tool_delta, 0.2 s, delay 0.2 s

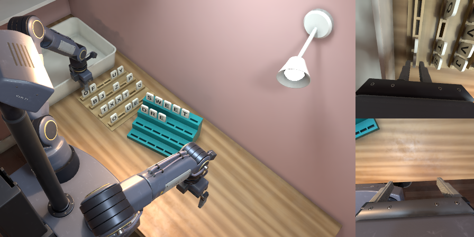R 97 1060 489, 0 100 0, 75 0 -67, 110. L -364 1260 1103, 1 100 0, 72 0 -69, 21. Base. Camera 1342, 5 80 60, 100 -6 0

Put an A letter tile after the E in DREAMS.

R500500500500500500500 L500500525 B500500500
